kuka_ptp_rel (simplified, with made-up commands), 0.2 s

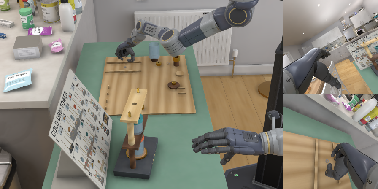R joints 79 60 73 45 -32 -51 -43, -7 -814 49, 0 1 -100, 1 -100 -1, 14, tips 17 26 106, 17 67 108, 6 44 75, -10 40 66, -21 39 60. L joints 4 63 -36 38 107 -47 -67, 711 -67 289, 26 -68 -69, -43 56 -71, 96, tips 15 12 123, 21 -106 124, 4 -106 125, -13 -107 122, -28 -104 102. Torso joints 621. Base. Camera 1501 203 1013, -72 -44 -54, -50 86 -3

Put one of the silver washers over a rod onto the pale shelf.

R: PTP_REL {A1 4.60, A2 -0.20, A3 -1.01, A4 -7.82, A5 -0.65, A6 4.52, A7 0.77}
R: GRIP(14.3)
L: PTP_REL {A1 -0.04, A2 0.05, A3 0.06, A4 -0.19, A5 0.07, A6 -0.06, A7 -0.14}
